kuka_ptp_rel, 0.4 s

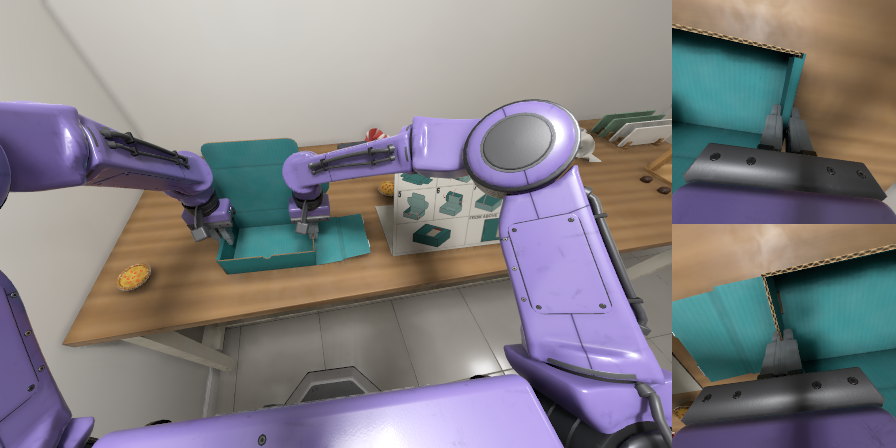R joints 124 2 49 84 -26 -73 78, 501 13 45, 0 0 -100, 0 100 0, 2. L joints 150 -3 -1 105 19 -53 11, 497 242 57, 0 0 -100, -1 100 0, 12. Torso joints 672. Base. Camera 124 -8 543, 62 -7 -78, -11 -99 0

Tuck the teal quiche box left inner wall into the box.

R: PTP_REL {A1 0.22, A2 0.14, A3 0.08, A4 0.25, A5 0.15, A6 -0.05, A7 0.11}
R: GRIP(31.6)
L: PTP_REL {A1 0.39, A2 0.18, A3 0.00, A4 0.35, A5 -0.13, A6 0.08, A7 -0.33}
L: GRIP(22.0)
